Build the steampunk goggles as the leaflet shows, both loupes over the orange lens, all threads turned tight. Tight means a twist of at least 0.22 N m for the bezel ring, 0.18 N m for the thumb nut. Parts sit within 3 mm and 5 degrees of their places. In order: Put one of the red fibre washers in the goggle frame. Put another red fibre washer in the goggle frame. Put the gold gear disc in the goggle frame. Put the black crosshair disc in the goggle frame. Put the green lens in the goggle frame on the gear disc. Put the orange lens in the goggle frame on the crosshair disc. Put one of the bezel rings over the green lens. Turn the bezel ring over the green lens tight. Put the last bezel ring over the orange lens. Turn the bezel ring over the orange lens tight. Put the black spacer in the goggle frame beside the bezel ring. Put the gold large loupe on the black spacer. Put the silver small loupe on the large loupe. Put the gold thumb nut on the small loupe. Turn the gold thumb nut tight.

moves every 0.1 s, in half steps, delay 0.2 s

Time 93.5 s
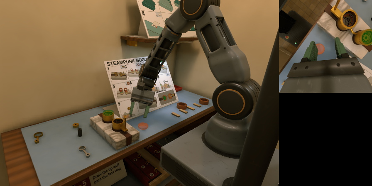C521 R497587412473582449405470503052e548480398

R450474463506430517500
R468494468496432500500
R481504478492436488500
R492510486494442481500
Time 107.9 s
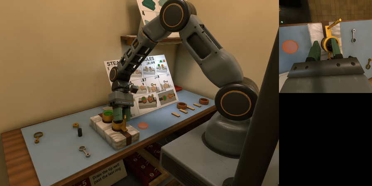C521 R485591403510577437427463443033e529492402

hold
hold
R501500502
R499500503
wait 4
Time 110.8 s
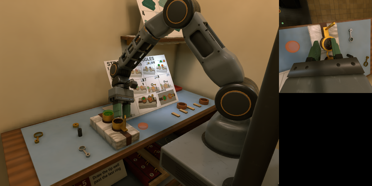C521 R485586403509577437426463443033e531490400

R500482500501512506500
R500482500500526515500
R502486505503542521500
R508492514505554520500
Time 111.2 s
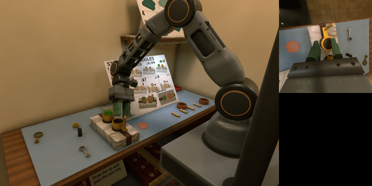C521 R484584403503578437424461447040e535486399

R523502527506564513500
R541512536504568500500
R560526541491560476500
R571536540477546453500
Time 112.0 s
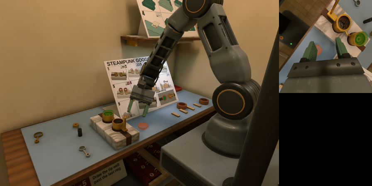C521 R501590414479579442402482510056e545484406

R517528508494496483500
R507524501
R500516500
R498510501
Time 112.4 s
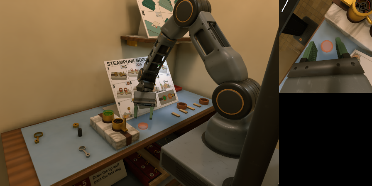C521 R506596416495576435400501509056e541490411

hold
hold
hold
R499512492
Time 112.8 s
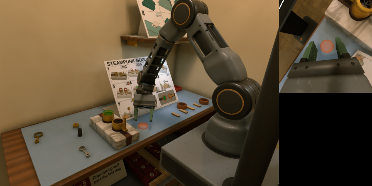C521 R506597416495576435400501509056e540490412

R497522488
R498526490
R499520498
hold
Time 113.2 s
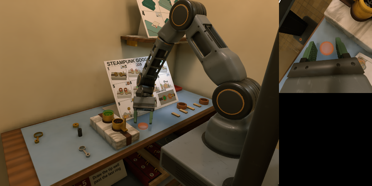C521 R506601414495576435400501509056e538492412

R500504500
hold
hold
R500500500500502500484
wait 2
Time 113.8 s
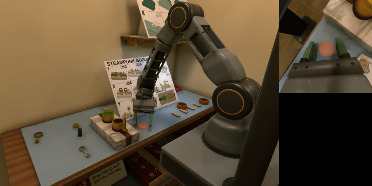C521 R506603414495576435400501509056e538493413

hold
hold
hold
R501496502
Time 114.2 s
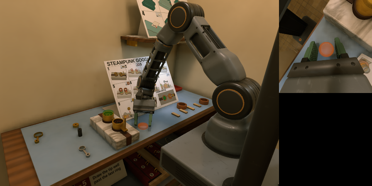C521 R506603414495576435400501509045e538493413

R501486502
R497470499501500502500
R487450491503506512500
R475434483508512523500
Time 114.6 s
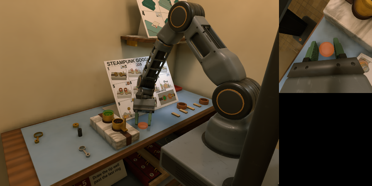C521 R506601415494576436400501510045e539491412

R460422474513518534500
R448418467517518538500
R433426458514504526500
R425442455509486509500
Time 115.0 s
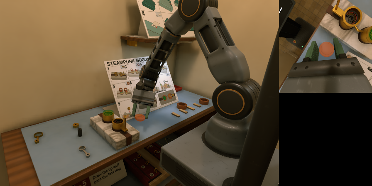C521 R498585410471578445404478519045e548480399

R431466459497470488500
R449484466489462476500
R467500476489462470500
R479508483491466471500
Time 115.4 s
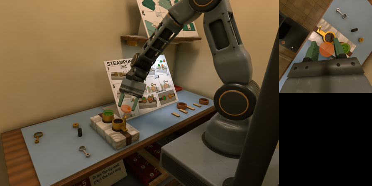C521 R484576401484579441402482502045e543480394

R489514490493474475500
R493520494496482482500
R497522499498490490500
R500522500
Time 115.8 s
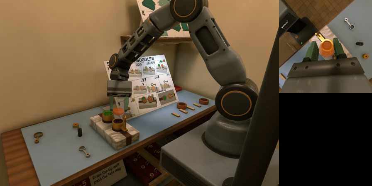C521 R481579399511577437402500483045e532488397

R501516502
R500510500
hold
hold
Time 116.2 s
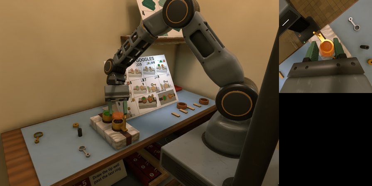C521 R481582399513576436402501481045e530490398

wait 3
R503504492
R505508487
R504510489
R500512496
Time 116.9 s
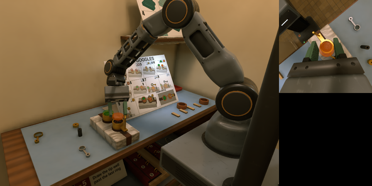C521 R481583398513576436402501481045e530489398

R500514500
R500514500
R500508500
hold
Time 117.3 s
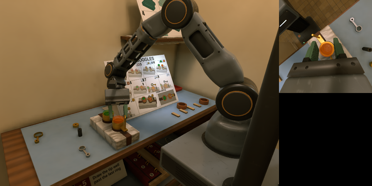C521 R482585397513576436402501481045e529490398

hold
R500502500500500500515
hold
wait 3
R500500500
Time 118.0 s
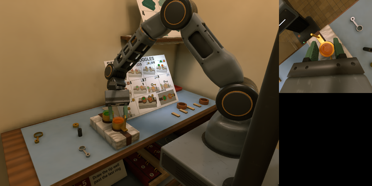C521 R482586397513576436402501481051e528491398

hold
hold
R500492500
R500476500
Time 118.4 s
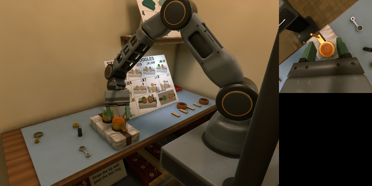C521 R482586397513576436402501481060e528491398

R505468506503500512500
R515472518505498531500
R528484533511494548500
R539498546518490560500
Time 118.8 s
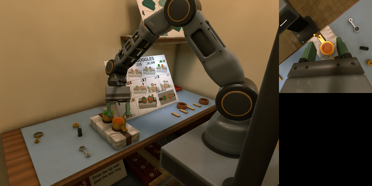C521 R483581399506578438402492481060e534486397

R552508557528484562500
R566512567538480560500
R576514580546474552500
R584514589549464546500
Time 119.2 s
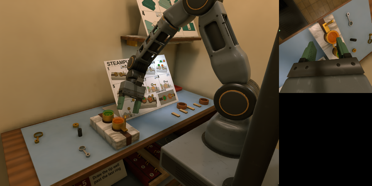C521 R493582410475584452417456466060e548478395

R592514597550454537500
R594514600547446527500
R595514597545440517500
R598518594545436506500
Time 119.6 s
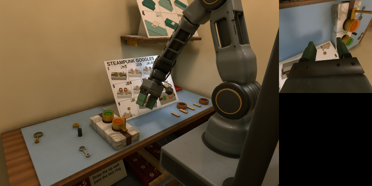C521 R514585431462588473451456425060e559476397

R603520592547434496500
R605520591548432489500
R603518592545426482500
R604516593538422476500
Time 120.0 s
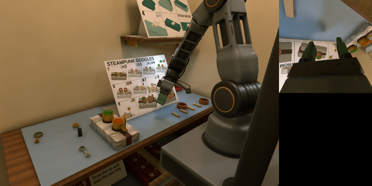C521 R535589449473595487494485401060e564477402

R602514590530422475500
R597514583522426475500
R582518568513438476500
R560524550508456479500
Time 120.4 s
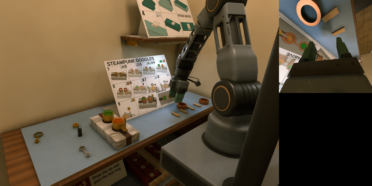C521 R556592467492600497546501411060e568480410

R537526529505474487500
R517524512
R504520505
R498514501
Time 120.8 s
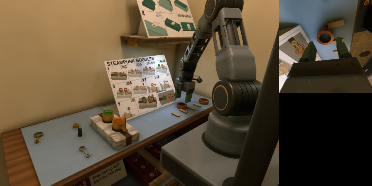C521 R563597472499600499559499420060e569484416

hold
R500502500
hold
hold
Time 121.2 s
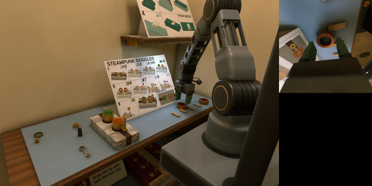C521 R563599472500600499559499420060e569485417

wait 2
R500518500
R500534500
R500536500
R500526500
hold
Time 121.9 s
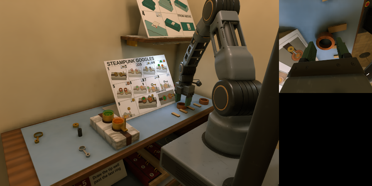C521 R563603472500600499559499420060e568487421

R500504500
hold
hold
R500500500499500498482
hold
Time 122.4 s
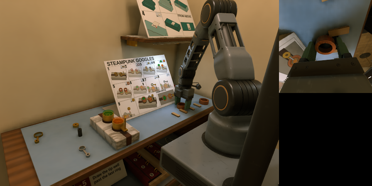C521 R563606472500600499559499420060e568488422

hold
hold
hold
hold
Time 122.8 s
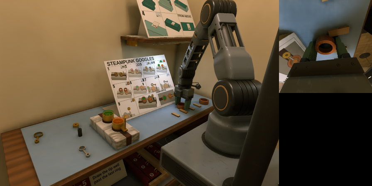C521 R563605472501600498559498420054e568488422

R500490500
R500474500
R482456490500496504500
R454446472500488513500
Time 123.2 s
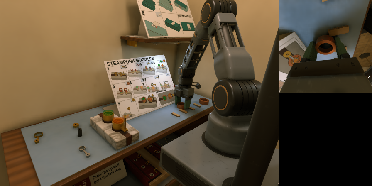C521 R563603472501600498559498420054e568487420

R424446453500480520500
R402452439501474526500
R387462430497472528500
R382470428495470528500
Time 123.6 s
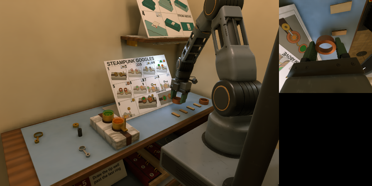C521 R549593463488599498569507428054e566480409

R380476429494470525500
R380478429494472520500
R382478424495472513500
R387480420498472505500
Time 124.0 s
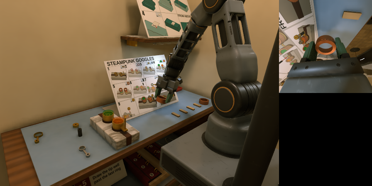C521 R524587449473596491580517443054e561477401

R390478418501472497500
R393476419505474491500
R392476422509472487500
R389476425513468485500
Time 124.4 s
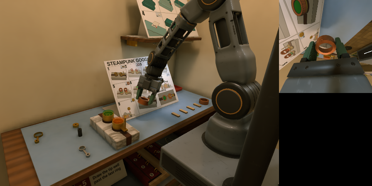C521 R502583433477596487590516459054e554476394

R389478434514464483500
R390484447515464480500
R405494460515470480500
R428508473512478483500
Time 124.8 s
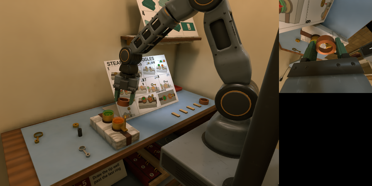C521 R477578419495600494599505487054e543479390

R458516484508486490500
R482522495
R496518500
R500512500
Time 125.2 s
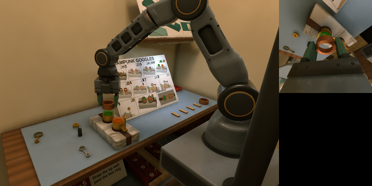C521 R469581416502600499600498496054e533484389

R500506500
hold
hold
hold
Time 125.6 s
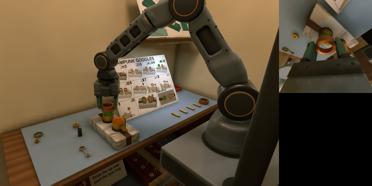C521 R469583416501600499600499495054e532485390

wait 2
R500506500
R500514500500498500500
R500516500
R500514500
R500512500
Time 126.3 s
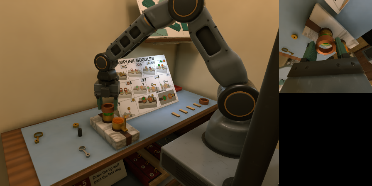C521 R469585416501600499600499496054e531486390

R500512500
R500510500
R500510500
hold
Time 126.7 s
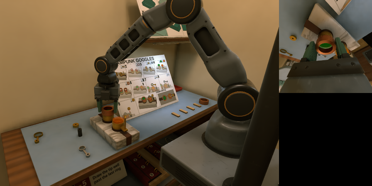C521 R469587416501600499600499496054e530487390

hold
R501506502500500500500
hold
R499504503
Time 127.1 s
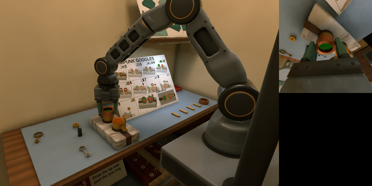C521 R469588416501600500600499496054e530487390

R498498501
R498496501
hold
R499498498
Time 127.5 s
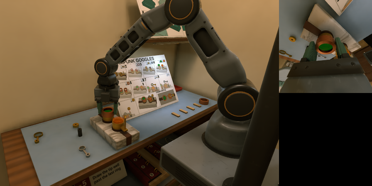C521 R469588416501600500600499496054e530487391

hold
R501498497
R502500499
R503500503
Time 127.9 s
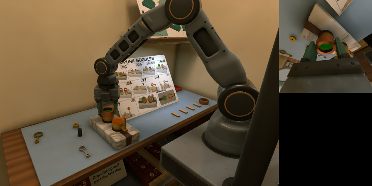C521 R469588416501600500600499496054e530487390

R502500504
hold
R498500501
R499502498
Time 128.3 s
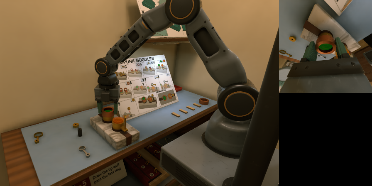C521 R469588417501600499600499496054e530487391

hold
hold
hold
R500508500
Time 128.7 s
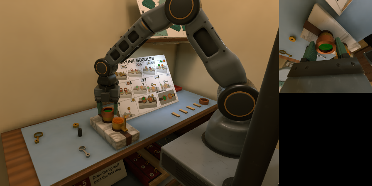C521 R469588416501600500600499496054e530487391

R500514500500506500500
R500512500500538500500
R500504500500572500500
R500504500500600500500
R500504500500614500500
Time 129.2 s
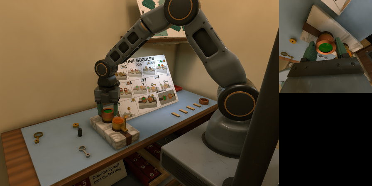C521 R469590416501600500598499479054e529487391

R500504500500604500500
R498502501500582500500
R498502501500548500500
hold
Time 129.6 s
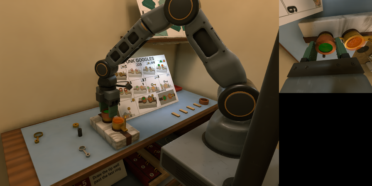C521 R469590416502600500554499416054e529487391

hold
hold
R498502501500544500500
R500502500500588500500
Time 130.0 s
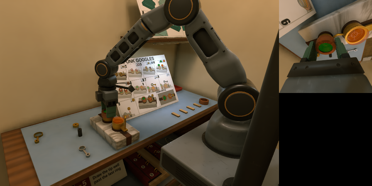C521 R469590416502600500547499412054e529487391

R499502498500612500500
R501502497500620500500
R501502497500624500500
R501502497500622500500
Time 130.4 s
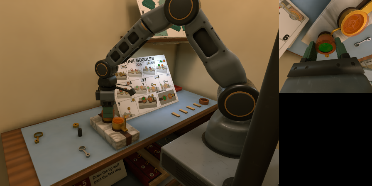C521 R469590416502600500476500403054e529487391

R501502497500622500500
R501502497500624500500
R501502497500624500500
R501502497500624500500
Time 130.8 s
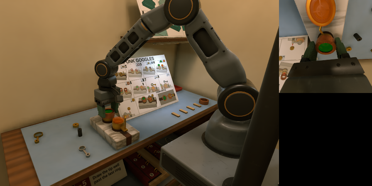C521 R469590416501600499415501447054e529487391

R502502499500622500500
R502502499500624500500
R502502499500624500500
R502502499500624500500
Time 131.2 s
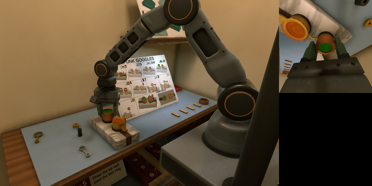C521 R469590416501600499406502533054e529487391

R502502499500622500500
R502502499500620500500
R502502499500610500500
R502502499500590500500
